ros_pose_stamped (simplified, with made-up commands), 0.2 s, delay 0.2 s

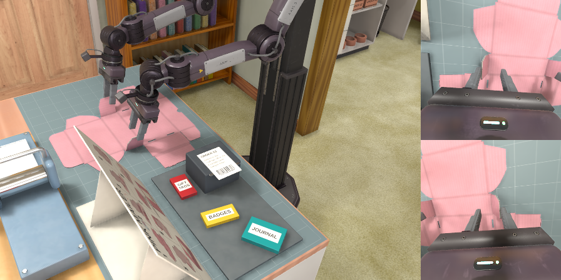R 593 -107 925, 24 14 -96, 0 -99 -14, 44. L 594 109 927, 24 -14 -96, 0 -99 14, 44. Base. Camera 974 1058 1711, -44 -64 -63, -84 55 4
right_pose: {position: {x: 0.5934, y: -0.1067, z: 0.9254}, orientation: {x: -0.990, y: 0.009, z: -0.121, w: 0.070}}
right_gripper: {position: 0.0442}
left_pose: {position: {x: 0.5937, y: 0.1094, z: 0.9265}, orientation: {x: 0.990, y: 0.010, z: 0.121, w: 0.070}}
left_gripper: {position: 0.0444}
base: {forward: 0.0000, left: 0.0000, turn_left: 0.000}

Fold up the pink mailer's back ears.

right_pose: {position: {x: 0.5916, y: -0.0538, z: 0.9145}, orientation: {x: -0.981, y: 0.016, z: -0.173, w: 0.088}}
right_gripper: {position: 0.0441}
left_pose: {position: {x: 0.5925, y: 0.0561, z: 0.9153}, orientation: {x: 0.981, y: 0.017, z: 0.172, w: 0.091}}
left_gripper: {position: 0.0443}
base: {forward: 0.0003, left: 0.0000, turn_left: 0.000}
